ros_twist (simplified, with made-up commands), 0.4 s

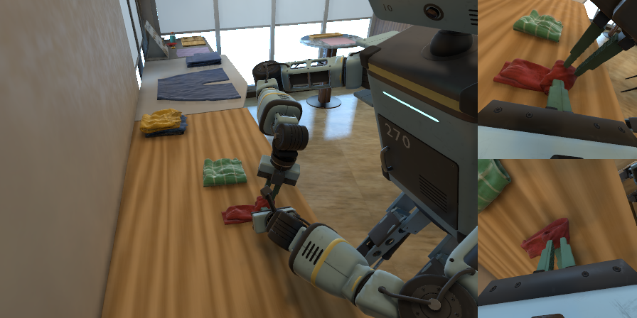R 423 -142 866, 23 -10 -97, -89 37 -25, 13. L 447 -110 833, -3 -87 -50, -100 4 -1, 0. Base. Camera 652 506 1445, -18 -82 -55, -97 24 -4

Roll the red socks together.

right_twist: {linear: {x: -0.008, y: 0.002, z: -0.013}, angular: {x: 0.00, y: 0.00, z: 0.00}}
right_gripper: {position: 0.042}
left_twist: {linear: {x: 0.000, y: 0.000, z: 0.000}, angular: {x: 0.00, y: 0.00, z: 0.00}}
left_gripper: {position: 0.003}
cmd_vel: {linear: {x: 0.000, y: 0.000}, angular: {z: 0.000}}
